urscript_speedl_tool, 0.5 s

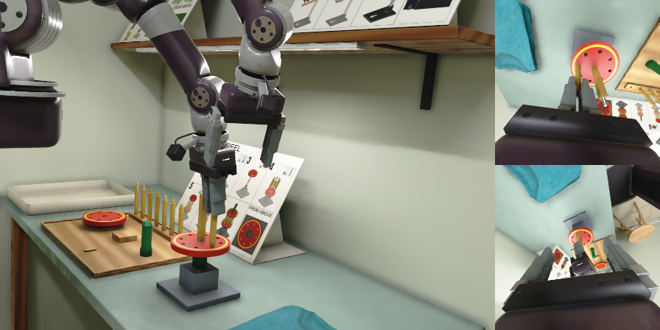R -6 122 801, -14 94 31, -92 -1 -39, 94. L -46 245 920, 11 99 10, -61 -1 79, 12. Base. Camera 1225, 1 17 99, 100 -7 0

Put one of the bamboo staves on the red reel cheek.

speedl(in_tool([0.000, 0.000, 0.000, 0.00, 0.00, 0.00]), a=5) # right
rq_move(0) # right
speedl(in_tool([0.002, -0.001, 0.005, 0.00, 0.00, 0.00]), a=5) # left
rq_move(196) # left
set_base([0.000, 0.000, 0.000])
